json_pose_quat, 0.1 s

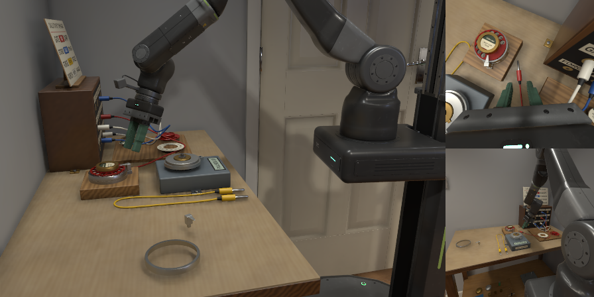R 693 -20 67, 33 27 -91, 65 -76 0, 30. Base. Camera 529 975 363, -7 -95 -30, -100 8 -1
{"arm": {"position": [0.693, -0.020, 0.067], "rotation": [0.073, -0.916, -0.336, -0.205], "gripper": 0.030}, "base": [0.000, 0.000, 0.000]}

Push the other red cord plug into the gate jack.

{"arm": {"position": [0.700, -0.014, 0.046], "rotation": [0.074, -0.915, -0.340, -0.204], "gripper": 0.026}}
